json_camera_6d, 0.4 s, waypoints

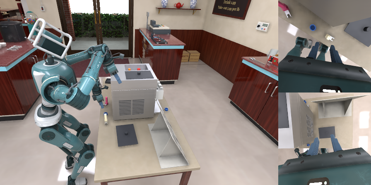R -126 -78 983, 36 72 59, 32 50 -81, 39. L -305 104 1295, 11 80 59, 48 48 -74, 37. Base. Camera 944, 3 -85 -52
{"right": {"position": [-0.126, -0.078, 0.983], "rotation": [0.875, -0.482, 0.048, 0.320, 0.499, -0.805], "gripper": 0.039}, "left": {"position": [-0.305, 0.104, 1.295], "rotation": [0.871, -0.364, 0.331, 0.480, 0.477, -0.736], "gripper": 0.037}, "base": [0.000, 0.000, 0.000]}

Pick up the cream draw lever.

{"right": {"position": [-0.126, -0.079, 0.983], "rotation": [0.875, -0.482, 0.049, 0.320, 0.499, -0.805], "gripper": 0.039}, "left": {"position": [-0.281, 0.151, 1.320], "rotation": [0.893, -0.344, 0.292, 0.434, 0.483, -0.760], "gripper": 0.038}, "base": [0.000, 0.000, 0.000]}
